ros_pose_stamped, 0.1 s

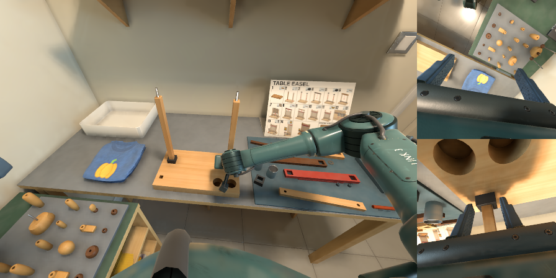R 518 -170 63, 59 -17 -79, 28 96 0, 47. L 290 300 409, 0 0 -100, 0 100 0, 110. Base. Camera 112 -14 576, 74 -13 -66, -17 -99 0
right_pose: {position: {x: 0.5178, y: -0.1704, z: 0.0628}, orientation: {x: 0.133, y: 0.935, z: -0.046, w: 0.324}}
right_gripper: {position: 0.0469}
left_pose: {position: {x: 0.2904, y: 0.3003, z: 0.4092}, orientation: {x: -0.001, y: 1.000, z: 0.000, w: 0.000}}
left_gripper: {position: 0.1100}
base: {forward: 0.0000, left: 0.0000, turn_left: 0.000}

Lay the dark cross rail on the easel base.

right_pose: {position: {x: 0.5062, y: -0.1673, z: 0.0768}, orientation: {x: 0.133, y: 0.936, z: -0.046, w: 0.323}}
left_pose: {position: {x: 0.2903, y: 0.3004, z: 0.4092}, orientation: {x: -0.001, y: 1.000, z: 0.000, w: 0.000}}
base: {forward: -0.0001, left: -0.0001, turn_left: 0.000}
